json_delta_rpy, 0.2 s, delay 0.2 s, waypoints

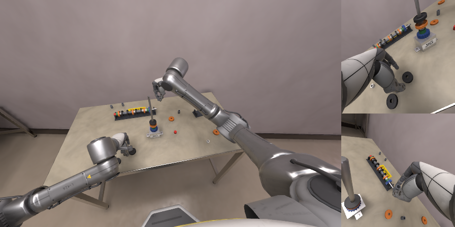R 687 -51 967, -3 8 -100, 87 49 1, 3, tips 16 37 134, 17 64 135, 7 48 68, -11 46 61. L 489 151 809, 0 -8 -100, -100 -1 0, 32, tips 13 -17 134, 16 -84 135, 7 -47 80, -11 -44 71. Base. Camera 135 -14 1403, 68 -13 -72, -19 -98 0

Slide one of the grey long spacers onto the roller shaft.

{"right": {"position": {"x": -56.6, "y": 18.4, "z": 85.0}, "rotation": {"roll": 0.2, "pitch": 0.8, "yaw": 13.1}, "grip": 0.01, "thumb": {"thumb_x": 1.4, "thumb_y": 15.9, "thumb_z": -5.4}, "index": {"index_x": 2.7, "index_y": -15.1, "index_z": -5.8}, "middle": {"middle_x": -0.1, "middle_y": -0.7, "middle_z": 0.7}, "ring": {"ring_x": 0.0, "ring_y": 0.7, "ring_z": -0.2}}, "left": {"position": {"x": 0.4, "y": 0.1, "z": 0.5}, "rotation": {"roll": -0.1, "pitch": 0.2, "yaw": -0.1}, "thumb": {"thumb_x": 0.1, "thumb_y": 0.2, "thumb_z": 0.0}, "index": {"index_x": 0.0, "index_y": 0.7, "index_z": 0.0}, "middle": {"middle_x": 0.0, "middle_y": 0.0, "middle_z": 0.1}, "ring": {"ring_x": 0.0, "ring_y": 0.4, "ring_z": -0.7}}, "base": {"forward": 0.4, "left": 0.8, "turn_left": 0.0}}
